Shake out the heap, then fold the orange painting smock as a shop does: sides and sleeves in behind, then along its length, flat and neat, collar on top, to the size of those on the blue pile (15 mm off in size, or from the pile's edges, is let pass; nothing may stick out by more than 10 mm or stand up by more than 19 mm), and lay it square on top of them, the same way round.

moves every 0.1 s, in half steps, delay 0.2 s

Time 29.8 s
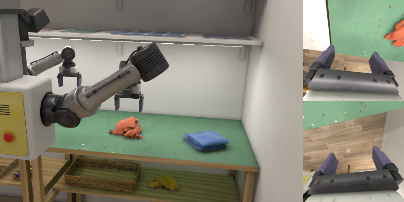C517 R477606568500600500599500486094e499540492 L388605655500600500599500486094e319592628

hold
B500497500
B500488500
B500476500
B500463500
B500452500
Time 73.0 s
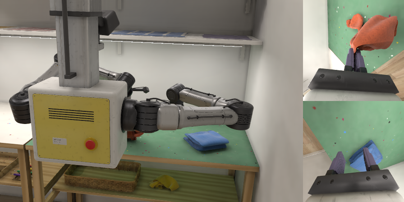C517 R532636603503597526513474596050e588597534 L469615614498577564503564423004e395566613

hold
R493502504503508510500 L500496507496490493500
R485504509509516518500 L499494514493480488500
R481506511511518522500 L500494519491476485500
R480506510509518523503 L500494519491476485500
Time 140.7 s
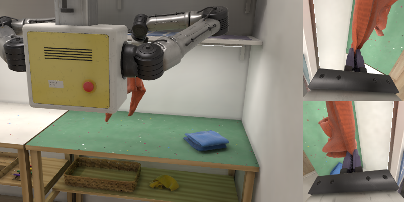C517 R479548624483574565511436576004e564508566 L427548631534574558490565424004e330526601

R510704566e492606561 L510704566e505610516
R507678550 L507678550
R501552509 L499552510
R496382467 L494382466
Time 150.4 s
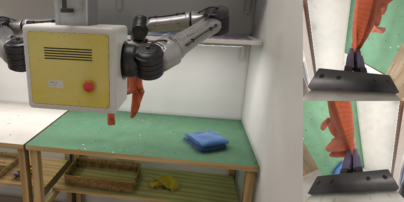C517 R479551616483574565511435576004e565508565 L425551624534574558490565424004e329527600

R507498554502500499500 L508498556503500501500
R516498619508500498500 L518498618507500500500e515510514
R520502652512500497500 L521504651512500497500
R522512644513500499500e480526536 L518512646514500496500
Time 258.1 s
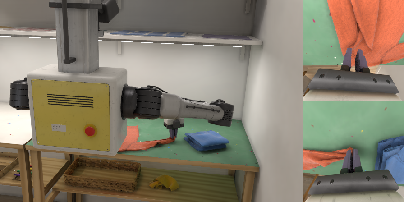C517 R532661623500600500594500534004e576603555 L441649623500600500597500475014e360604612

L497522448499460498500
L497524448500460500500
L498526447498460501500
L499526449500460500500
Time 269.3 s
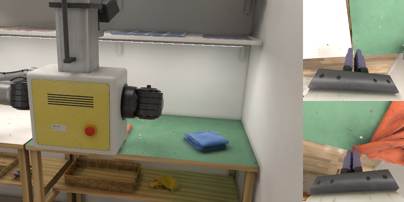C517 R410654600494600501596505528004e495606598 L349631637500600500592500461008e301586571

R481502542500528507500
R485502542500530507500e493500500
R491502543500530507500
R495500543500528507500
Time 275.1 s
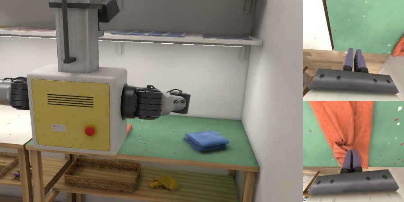C517 R457648626490599503599510496003e537603590 L373638618500600500598500478008e305590576

R539512511499474491500 L563514464499494498500
R533510520499472491500 L567514464499494498500
R531508528499472494500 L570514465500494500500
R526508536499474494500 L573514463500494500500
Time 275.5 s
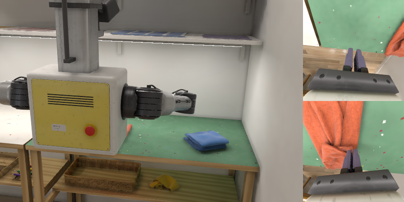C517 R466650627494600502599505513003e541602589 L384640612500600500598500482008e309592582

R522508536500476493500 L572514464e552520548
R512504523500484496500 L545508478500498500500
hold
L499500498
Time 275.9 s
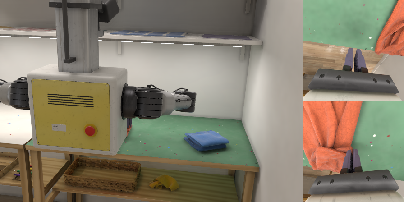C517 R472652635500600500594500533003e540601589 L401644604500600500599500485008e321598593

hold
hold
L547500493
L589502486
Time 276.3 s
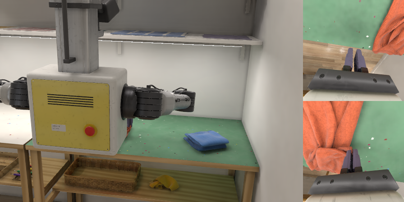C517 R472652635500600500594500534003e540600590 L402644603500600500599500486008e321598593

L612504484
L605506483
L595508482
L586510483e589516535
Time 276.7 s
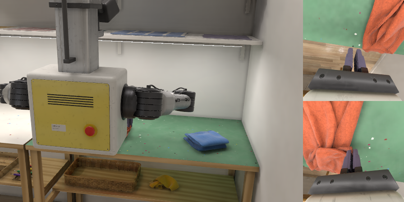C517 R472652635500600500594500534003e540600590 L419644601500600500599500486008e341603605

L580512485e584514526
L576514487e575516520
L567516487e571516513
L561518489e563516508
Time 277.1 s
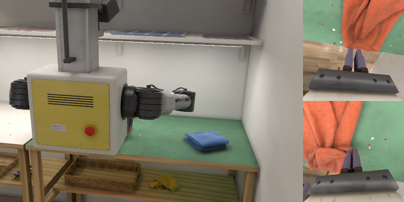C517 R472652635500600500594500534003e540600590 L435646597499600500599501486008e355605610

L558526488e559520504
L554534488e554524500
L545542489e542528496
L531548493e528528492
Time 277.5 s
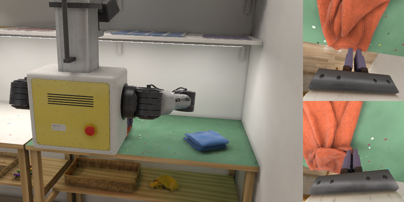C517 R472652635500600500594500534003e540600590 L449651595499600500599501486008e370609612

L516548495e513528490
R498500501500498500500 L503546498e504522491
R501502509500490500500 L500538500
R501504518500482500500 L498528501
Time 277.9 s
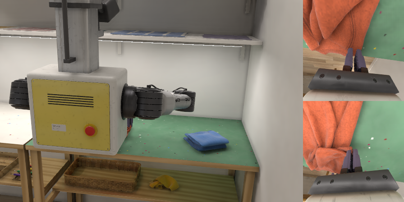C517 R472652635500600500594500534003e540600590 L456660593499600500599501486008e377615611

R500504523500478500500 L500514500
R501504525500476500500 L500504500
R500504523502476499500
R499504522502478499500
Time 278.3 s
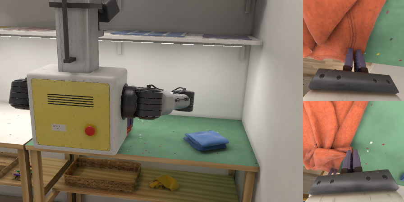C517 R472653638500600500590500544003e538600590 L456666593500600500599500486008e376618609

R499506522500478500500
R499506522500478500500
R497506523500478500500
R496506524500478500500
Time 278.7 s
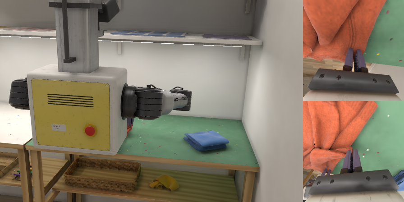C517 R472654644500600500580500560003e534600592 L456666593500600500599500486008e376618609

R491506524500476500500
R488508523502476499500
R486508523502478499500
R486508523500478500500
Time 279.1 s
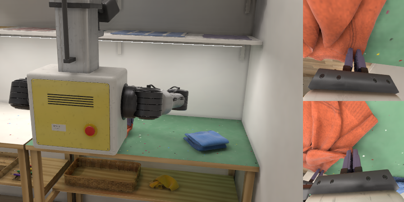C517 R471655648500600499571500571003e531600593 L456666593500600500599500486008e376618609

R483508522500478500500e471494510
R485510521500478500500
R484508519501478502500
R484510517501478502500
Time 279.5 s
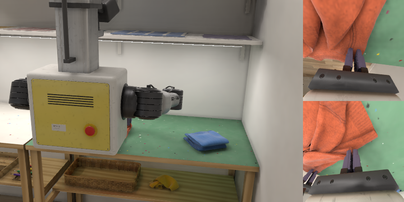C517 R468657653500600500558500581003e525600596 L456666593500600500599500486008e376618609

R483510515500476500500 L500502500
R485510514500476500500
R482508513502478499500
R484508512502480499500
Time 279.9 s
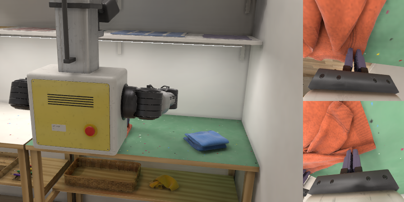C517 R465659657500600500544500590003e519600597 L456666593500600500599500486008e376618609

R488506507500486500500
hold
hold
hold
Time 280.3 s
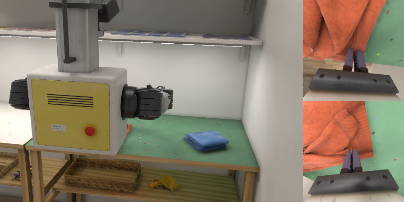C517 R461661659500600500531500595003e514601598 L456666593500600500599500486008e376618609

hold
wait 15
R497510495
R495520491
R498520492
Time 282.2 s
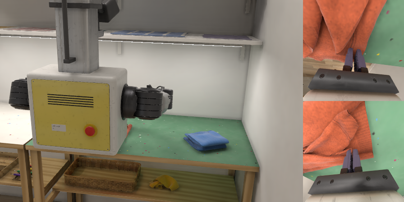C517 R461661659500600500531500595003e514602598 L456666593500600500599500486008e376618609

R499512494500500500527
R499506498
hold
hold
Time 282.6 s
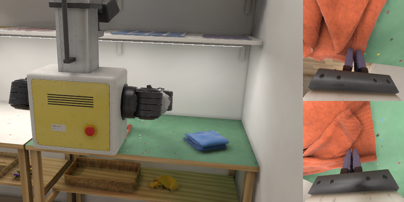C517 R461664658500600500531500595003e514603597 L456666593500600500599500486008e376618609

hold
hold
hold
hold
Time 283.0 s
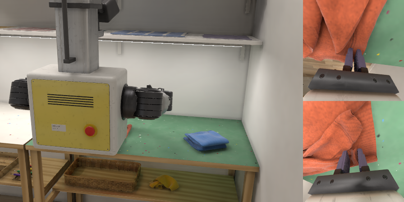C517 R461664658500600500531500595030e514603597 L456666593500600500599500486008e376618609

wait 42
R501500502
R503500512
R504500526 L500496500
R505498532 L497480499
R506496529 L495460499
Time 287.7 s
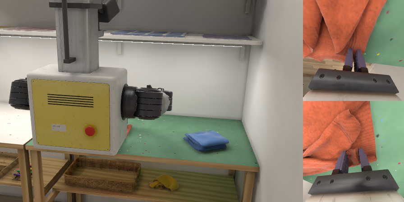C517 R461664659500600500531500595030e513603598 L456666593500600500599500486008e376618609

R506484517 L493434497
R505466504500500500504 L488420496500502500503
R506442491e530466503 L468436498502516499500
R508430479500500500505e545460501 L448464503504530500506
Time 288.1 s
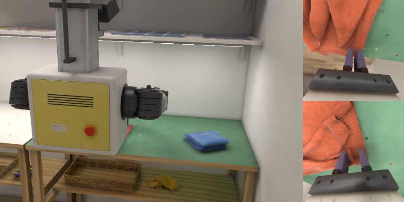C517 R462662664500600500531500595030e510601599 L455656592500600500599500486008e375612612

R517438462503498501500e565466496 L439478507504538500500
R525458445504496502500 L440482506503538501505
R535472434504494502500 L445484505505538501500
R533476431504494502503 L448486503505538501504
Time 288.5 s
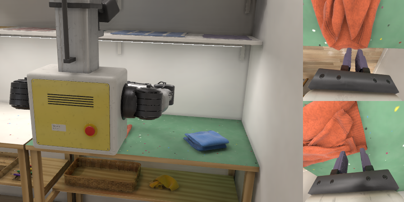C517 R464649658499600502530499595035e523595597 L444648593501600503594500465018e363606612

R526478431504494502500 L449486505505540501500
R520480432504494502500 L452488506503538501503e447472490
R516486430503494501500 L457492507503538501500
R512492427503494501500 L464496506504538500504
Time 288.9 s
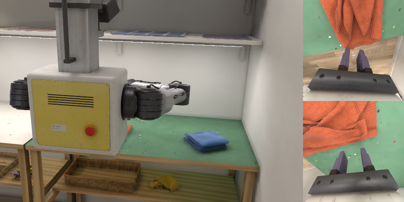C517 R470645646498600505526496596038e535593593 L434645594502600506582502443022e354602611

R505498424504494502500 L467498504505540501500
R501502425504494502504e538500477 L467500504505538501503
R498502424502496503500e534496479 L468500505504538500500
R498500424502496503505e530502480 L471500506504538500504
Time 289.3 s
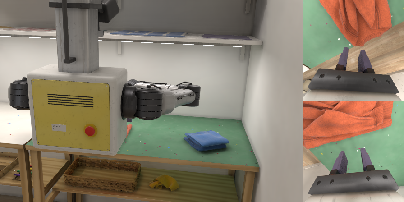C517 R473642631497600508522493597038e546593588 L426644595504600508562504422029e345598608

R498502419504494502500e525510480 L473500505505538501500
R497504418504494502500e524510481 L474500504505538501503
R496504416504494502500e518508484 L476500503504538500500
R493504415504494502503 L477500505504538500504
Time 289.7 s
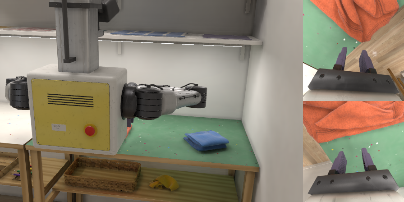C517 R472642612494599512518490598043e554594582 L419644596506599511535508407039e335595604

R489504413504494502500 L481500504504538500500
R490506417504496502500 L483500503505538501503
R494504448 L485500502505538501500
R499502482500498500500 L489500502504536500500
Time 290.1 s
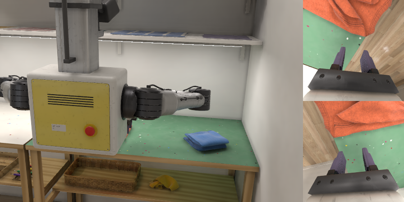C517 R471643596492599514515487598046e556596580 L415644597510599512511511401043e330593601

R500500500 L495498503502524499500
hold
L500500500
hold
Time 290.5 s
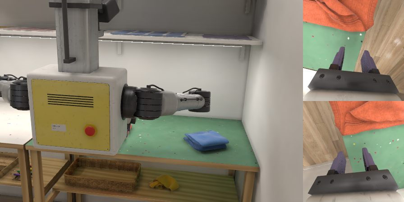C517 R470644590491598515514486598046e556597580 L413644598513598512487514402046e326592598

L502500503500496500496
L518500522497484499500
L533502543493470500492
L542502554493462500500e545498531
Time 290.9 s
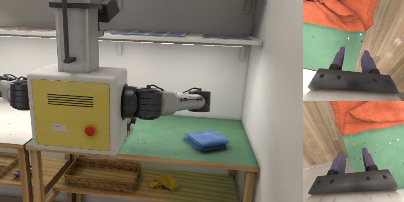C517 R470644589491598515514486598046e556597580 L413644598512598512487514402046e326592598

L542504554493460500495
L538504552493462500500
L537504550493462500496
L536506548495462499500
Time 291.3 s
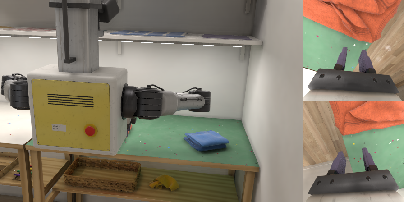C517 R470644590491598515514486598046e556597580 L421644608510599510512509401033e335592604

L535508546495462499496
L533508543496462500500
L532506541496460500496
L530508542496460500500
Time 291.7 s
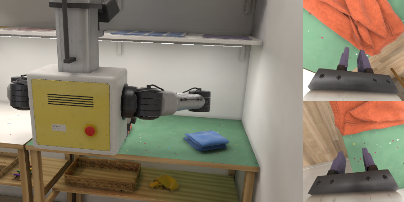C517 R470644590491598515514486598046e556597580 L429646619507599507542503409025e346595609

L529510541494462501496
L527512537494462501500
L526514536496462500495
L523518535497462502500
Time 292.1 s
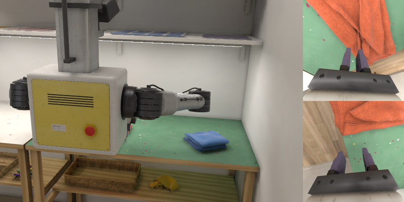C517 R470644590491598515514486598046e556597580 L436648628505600504566500425017e354597612

L523520535497462502497e538504509
L522524533497460502500e537508508
L521524531497460502500
L521528527497462502500
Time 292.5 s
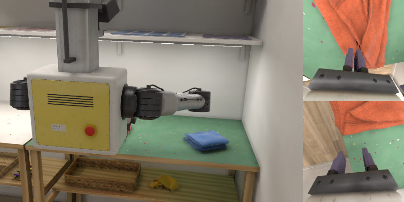C517 R470644590491598515514486598046e556597580 L440651635503600502583499444008e360599613

L517530525498466504500
L509540515499478503500
L503546505500492500503
L500540500500498500503
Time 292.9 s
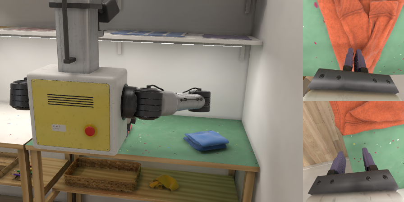C517 R470644590491598515514486598046e556597580 L445658641500600500596500471008e369603614

L500528500500500500503
L498514501502500499497
L494506501502500499494
L488500503
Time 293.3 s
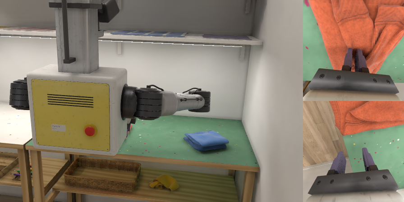C517 R470644589491598515514486598046e556597580 L445665641500600500596500473011e370607613

L485500507500500500506
L480500510
L479500508
L486500504
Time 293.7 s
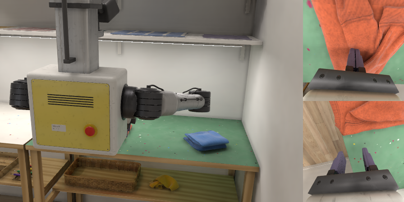C517 R470644590491598515514486598046e556597580 L443666642500600500596500473001e367607613

hold
L500500500
hold
hold
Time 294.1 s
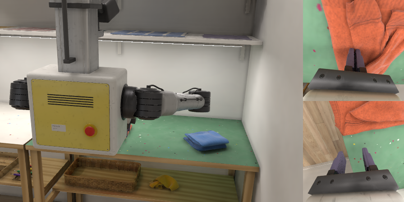C517 R470644590491598515514486598046e556597580 L440666643500600500596500473004e365607612

hold
L501486502
L507476503500502500500
L528480504500508500500
L550496505500514500500e547492509
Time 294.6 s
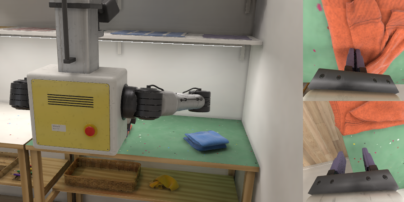C517 R470644589491598515514486598046e556597580 L440664643500600500596500473004e366606613

L542514503
L517528501500504500500
L496524500
L488508503
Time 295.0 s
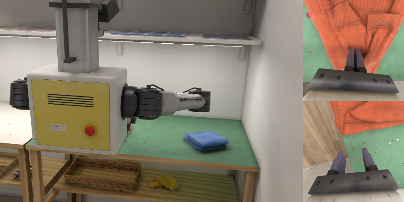C517 R470644590491598515514486598046e556597580 L448663644500600500594500466004e372605614

L483498506
L481498507
L481498507
L481498507
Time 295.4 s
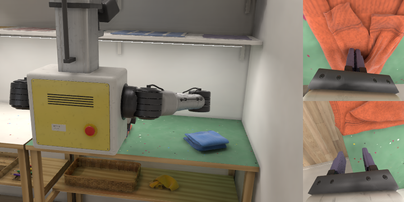C517 R470644590491598515514486598046e556597580 L446666645500600500594500466004e371606613

L483498506
L487500506
L492500502
hold
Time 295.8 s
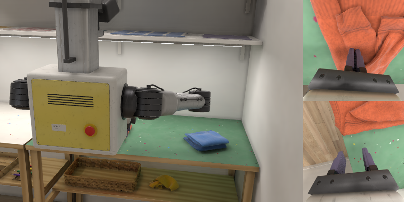C517 R470644590491598515514486598046e556597580 L442666646500600500594500466004e368606613

hold
hold
L492500502
L485500507
L484500508
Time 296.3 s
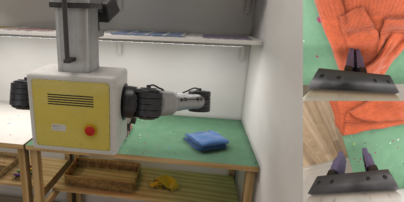C517 R470644590491598515514486598046e556597580 L441666647500600500594500466004e367606613

L485500507
L489500505
L489498502
L491484501
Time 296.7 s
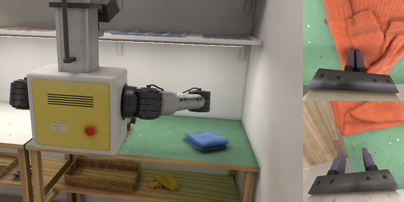C517 R470644590491598515514486598046e556597580 L437666648500600500594500466004e365606612

L494470501500502500505
L490464499500512500500
L482464494500522500508
L469464484500526500500e464472498
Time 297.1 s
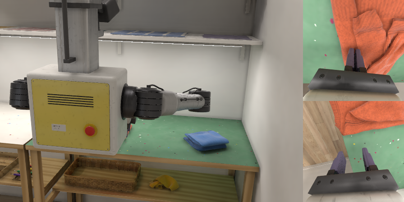C517 R470644590491598515514486598046e556597580 L436662648500600500594500466004e363604613

L456466478500526500512
L444466473500526500500
L435468467498528501504
L426468458498528501500
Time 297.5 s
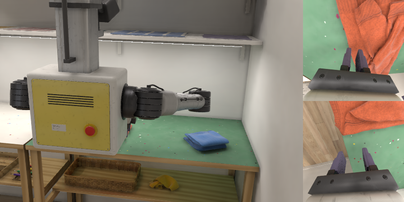C517 R470644590491598515514486598046e556597580 L430655645500600501586500450016e356599612

L424472455500526500500
L449482470500516500500
hold
L500500500
